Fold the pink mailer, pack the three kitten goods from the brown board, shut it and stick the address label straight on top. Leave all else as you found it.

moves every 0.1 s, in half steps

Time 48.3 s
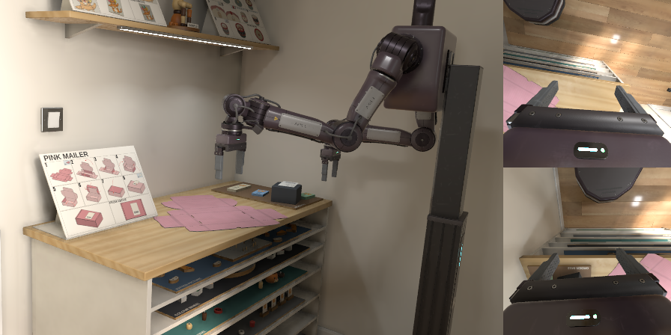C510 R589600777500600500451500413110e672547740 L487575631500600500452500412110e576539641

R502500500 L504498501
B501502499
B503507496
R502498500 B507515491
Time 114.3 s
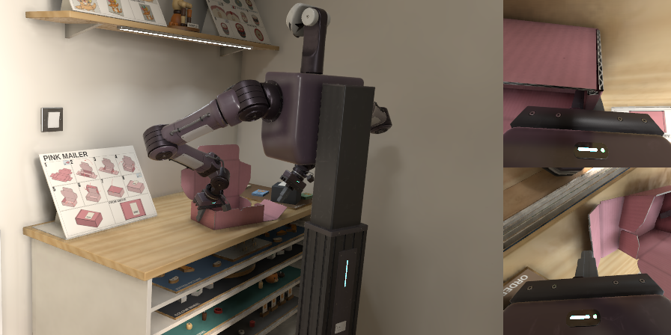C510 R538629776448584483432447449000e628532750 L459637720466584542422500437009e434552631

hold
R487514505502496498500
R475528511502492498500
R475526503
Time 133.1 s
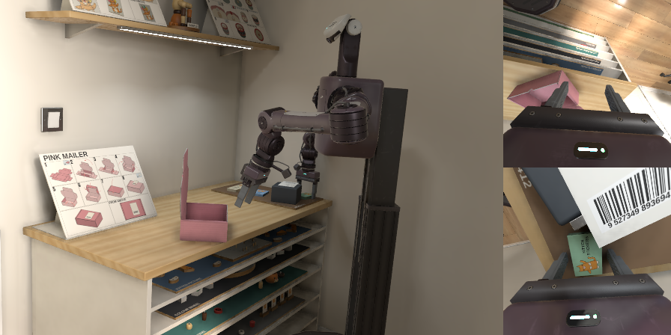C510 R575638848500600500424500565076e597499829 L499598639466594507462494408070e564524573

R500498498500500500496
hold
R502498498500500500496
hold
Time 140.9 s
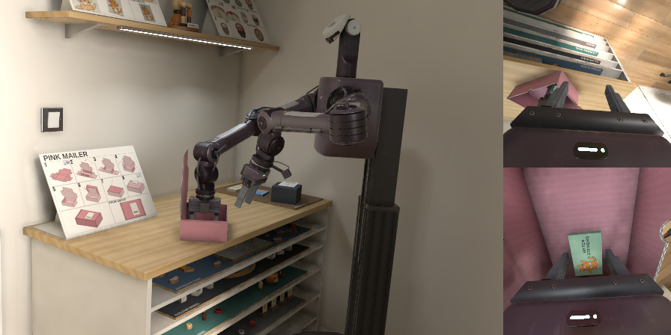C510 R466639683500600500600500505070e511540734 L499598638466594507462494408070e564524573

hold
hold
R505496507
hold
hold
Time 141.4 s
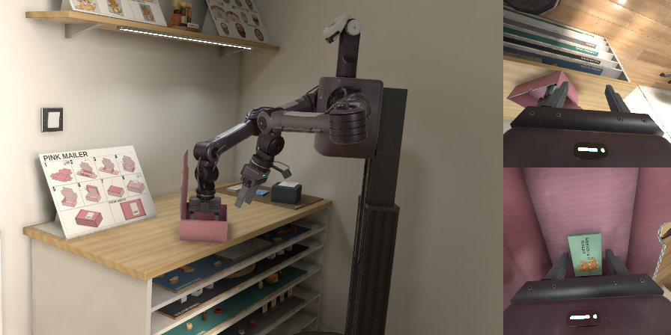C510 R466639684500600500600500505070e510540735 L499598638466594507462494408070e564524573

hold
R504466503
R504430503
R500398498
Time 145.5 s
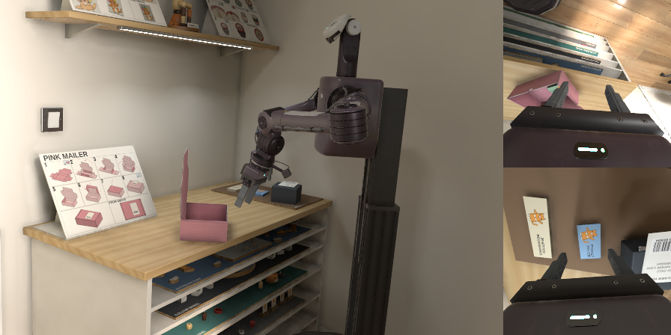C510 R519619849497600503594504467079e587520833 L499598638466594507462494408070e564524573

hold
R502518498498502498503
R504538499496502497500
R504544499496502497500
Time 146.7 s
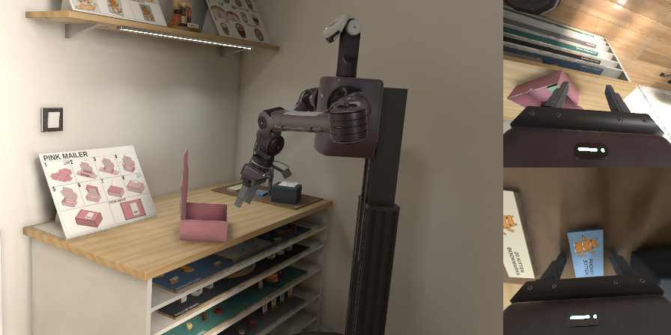C510 R519638849500600500594500465082e573519834 L499598639466594507462494408070e564524573

R502498500502500500496
hold
R500498498500500500500
hold
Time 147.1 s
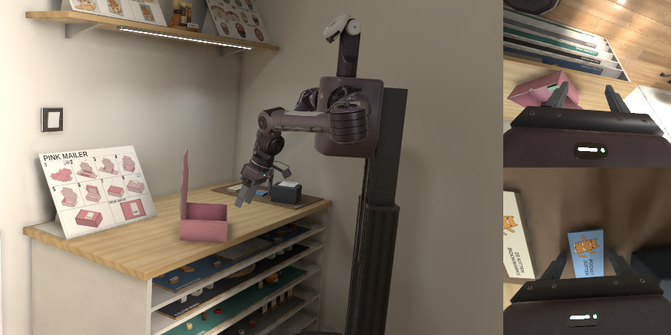C510 R519638850500600500594500465082e573519834 L499598638466594507462494408070e564524573

hold
R502498498500500500496
hold
R502498498500500500496
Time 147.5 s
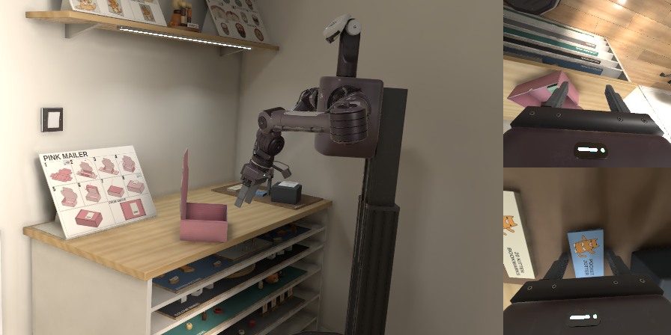C510 R519638849500600500594500465074e573519834 L499598638466594507462494408070e564524573

hold
R502498498500500500496
hold
R502496498500500500496
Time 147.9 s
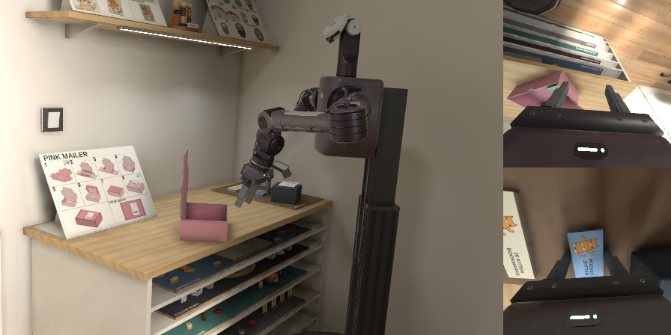C510 R520638849500600500594500465066e573519834 L499598638466594507462494408070e564524573

hold
R500498498500500500496
hold
R500498498502500500496
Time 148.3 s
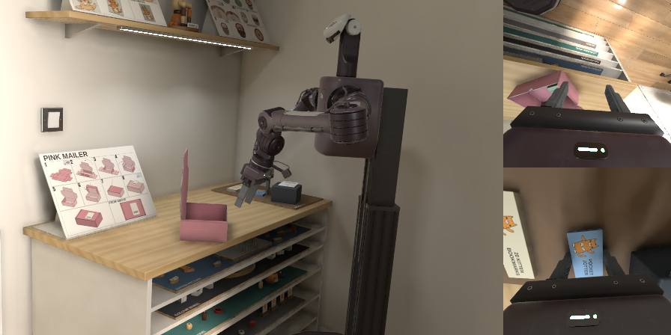C510 R520638849501600500594499465058e573519834 L499598638466594507462494408070e564524573

hold
R500498498500500502500
R502496498
R502484498
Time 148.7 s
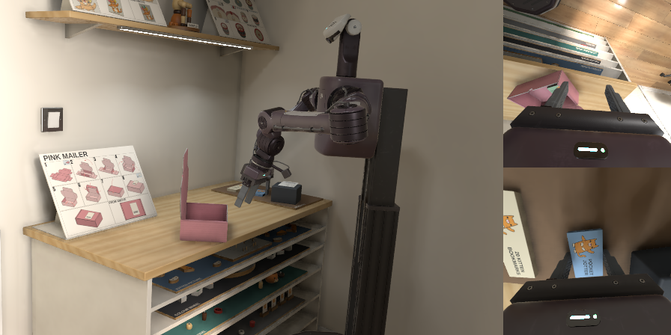C510 R519638849500600500594500465057e574519834 L499598638466594507462494408070e564524573

R500468498
R500444500504500501500
R502426500505500503500e545492501
R502420498505500503500
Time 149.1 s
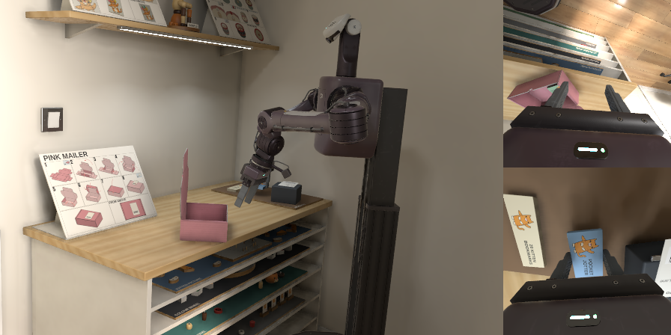C510 R519629850499600502594502465057e582518834 L499598639466594507462494408070e564524573

R502426498505500503500
R500454500
R500482500
hold
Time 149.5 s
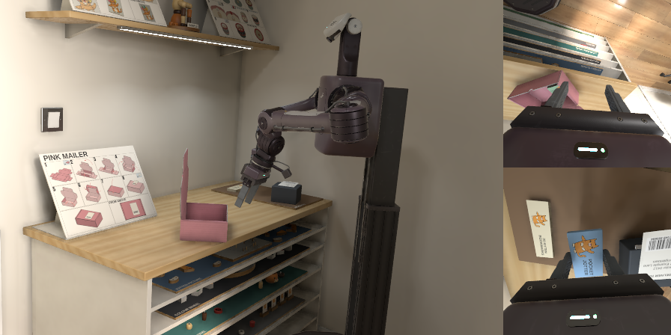C510 R519617850497600505594505465057e588518833 L499598638466594507462494408070e564523573

hold
hold
hold
R505498497
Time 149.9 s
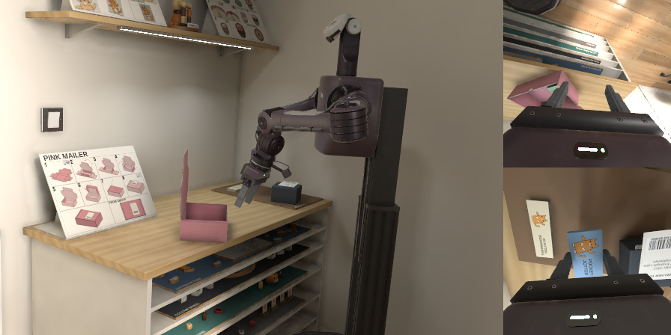C510 R519617850497600505594504465057e587518833 L499598638466594507462494408070e564523573

hold
hold
R502498498
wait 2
R492498470500498500500
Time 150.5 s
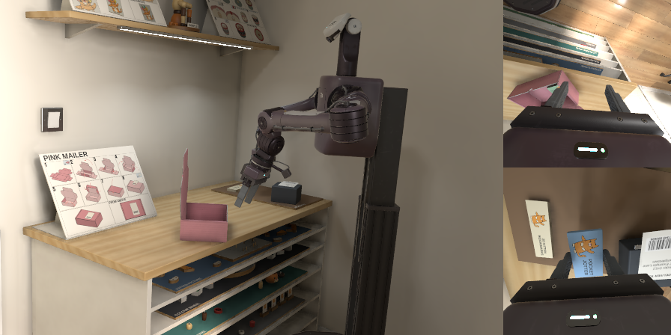C510 R519617849497600505594504465057e588518833 L499598639466594507462493408070e564523573

R478500438500494500500
R465502411500492502500
R458502394498490502500
R456500385498490502500
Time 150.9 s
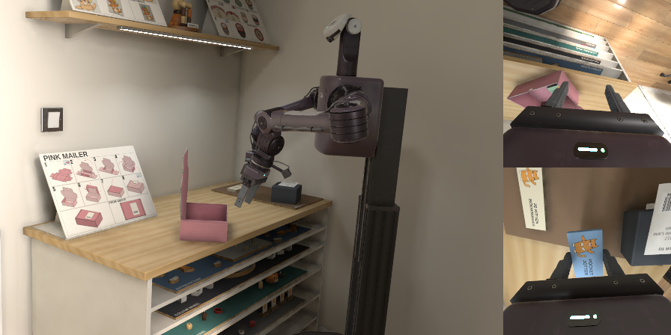C510 R512618832496600504595505470057e582517834 L499598638466594507462494408070e564523573

R457500381498490502500
R457498381498490502500
R456498385498490502500
R457496383498490502500
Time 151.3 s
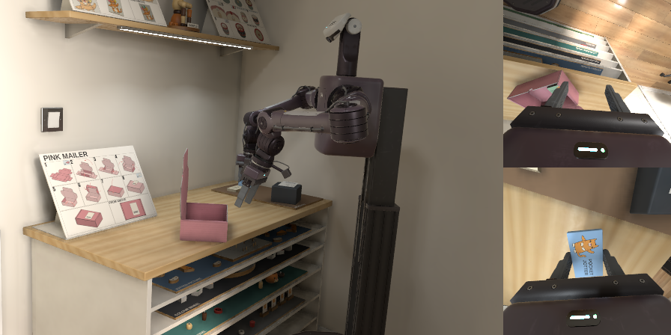C510 R501618803495600502597505478057e567517833 L499598638466594507462494408070e564523573

R457492383498490502500
R457490383500490502500
R456488385500492502500e398498461
R456486385498492502500e398494451
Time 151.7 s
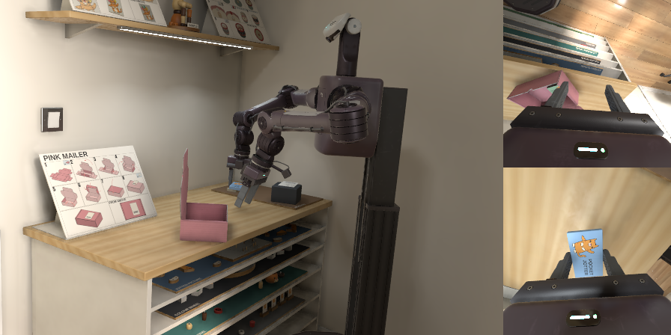C510 R492616781494600501599506484057e546518827 L499598638466594507462494408070e564523573

R455484383498492502500e400496441
R456486385498492502500e406502432
R458486387498492502500e413498427
R458486387498492502500
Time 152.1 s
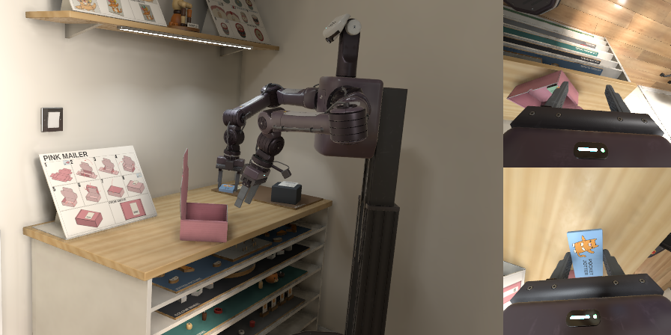C510 R481613752493600499599507491057e525517812 L499599638466594507463494408070e564524573

R456484385499492504500
R458488385500492502500
R458492385498492502500
R456498385498490502500
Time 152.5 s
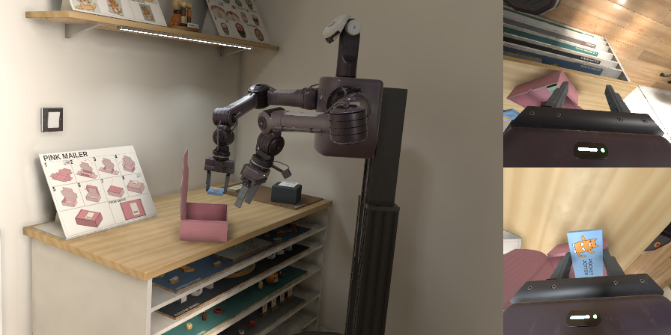C510 R472611730493600498600507496057e510518792 L499598638466594507463494408070e564524573

R458508387498488502500e457510389
R464536405500488498500e470516388
R475562432501490494500
R492572470502496492500
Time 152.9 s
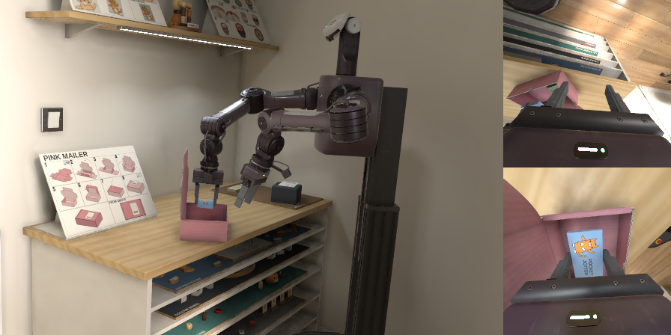C510 R464621707497600498600503505057e503522768 L499599638466594507462494408070e564523573

R504572503504498491500
R505562513
R504556509500500498500
R504544503
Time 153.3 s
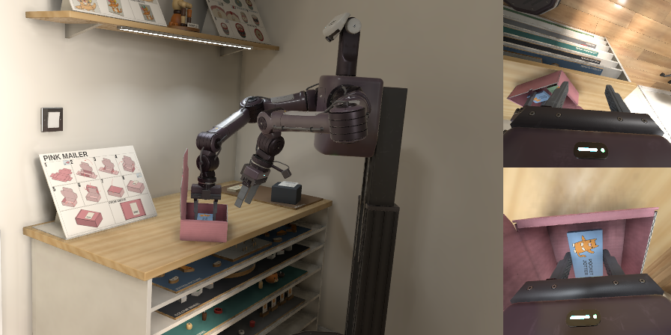C510 R465635708501600500600499505057e504530761 L499598638466594507462494408070e564523573

R504534501
R502522502
R502514502500500500515
hold
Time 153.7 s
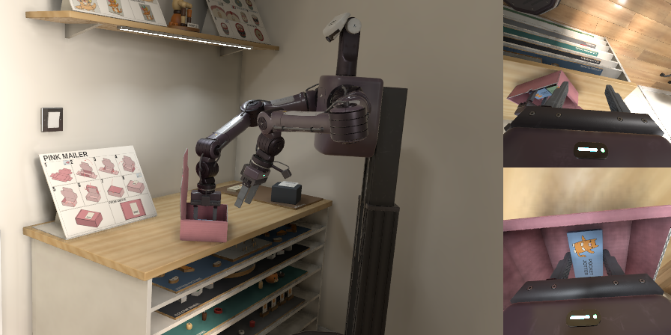C510 R465640708501600500600499506057e505534759 L499598638466594507462494408070e564523573

hold
hold
hold
hold
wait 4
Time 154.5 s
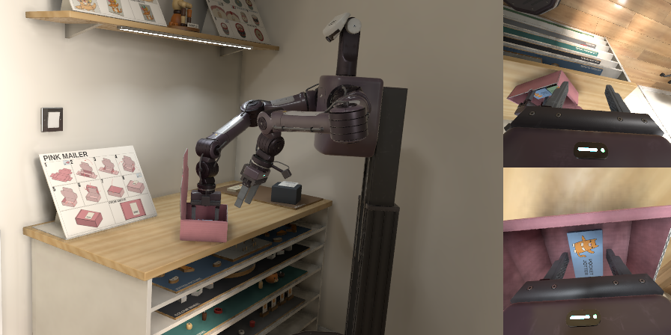C510 R465639708501600500600499505072e505534759 L499598638466594507462494408070e564523573

R503498505
R503498507
hold
hold
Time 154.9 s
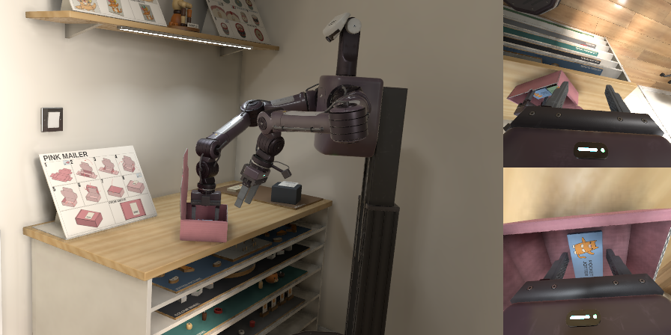C510 R465639709501600500600499505072e505534760 L499598638466594507462494408070e564523573

R502468500
R502432500
R501400496
R501384494e489428512
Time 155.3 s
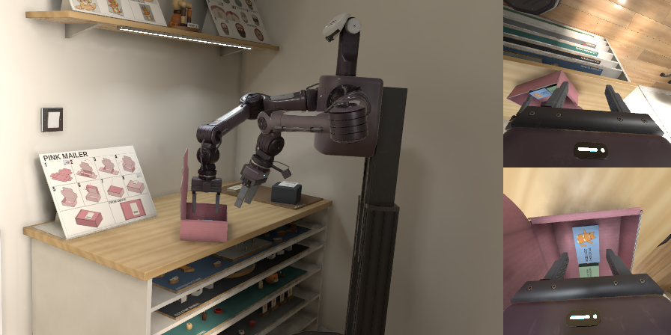C510 R465623708500600500600500505072e504527764 L499598638466594507462494408070e564523573

R504382521502504502500e494408529
R510396559502510502500e506410558
R517434597502514502500e518440583
R522476623504516503500e527474597
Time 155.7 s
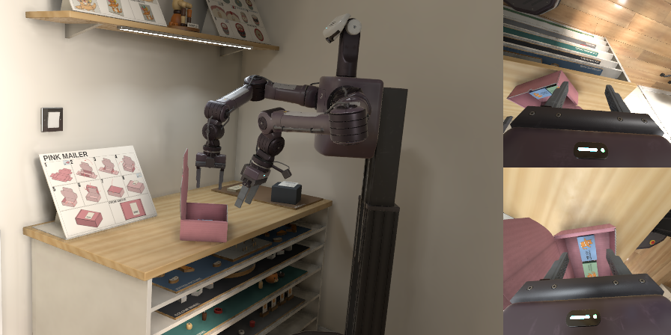C510 R467605723498600502600503498072e505510777 L499598638466594508462494408070e564524573

R522500631504514503500e535496599
R523510629502514502500e544500597
R525518630502512502500e551502592
R524518631504510503500e556502585
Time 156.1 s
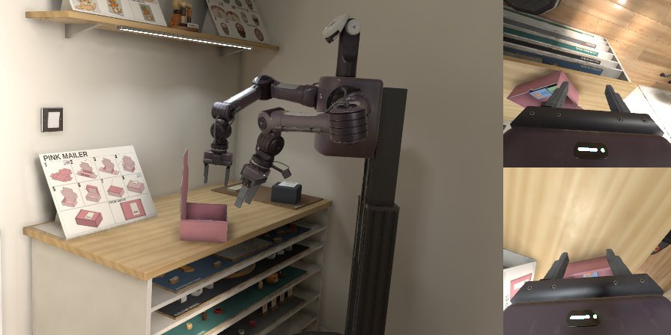C510 R471607748496600503599505489072e515509799 L499599638466594507462494408070e564524573

R524518631504510503500
R523518629502512502500
R523516627502512502500
R523514629502510502500
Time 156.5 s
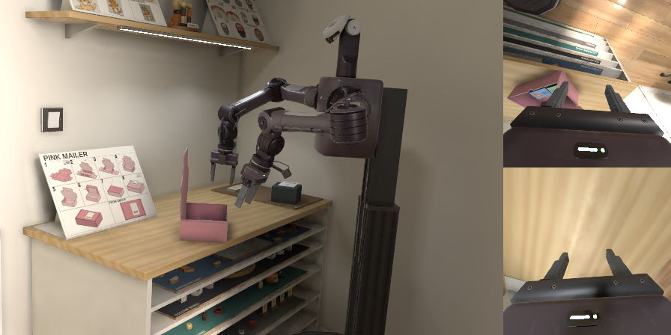C510 R476612780494600505598507480072e530511817 L499598638466594507462494408070e564524573

R522510631504510503500e568504549
R522504631504512503500e565500540
R523500629504512503500
R523500627504512503503
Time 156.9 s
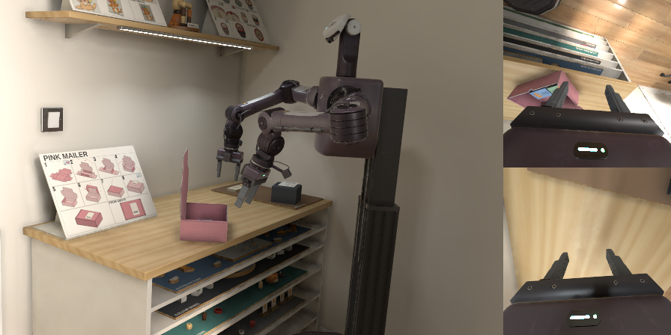C510 R480613809492599508595509471072e546512827 L499598638466594507462494408070e564524573

R523498627503512505500
R523498629503512505500
R522498631503514505500
R522500631503516505500
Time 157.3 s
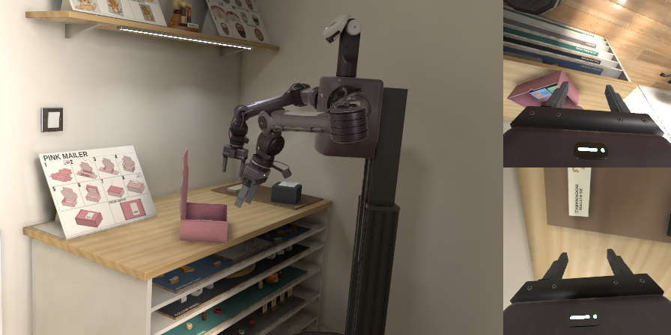C510 R485613837490599510592513462075e559515831 L499598638466594507462494408070e564524573

R523508629503516505500
R522518621505516503500
R517526597504514503500
R512526570504508503500
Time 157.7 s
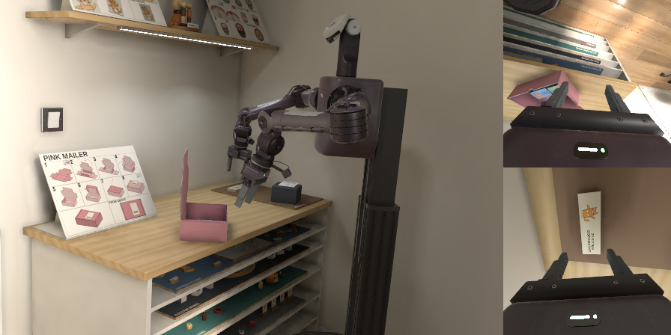C510 R489618862489599513587516453075e560516832 L499598639466594507462493408070e564524573

R507516536504504503500
hold
hold
hold
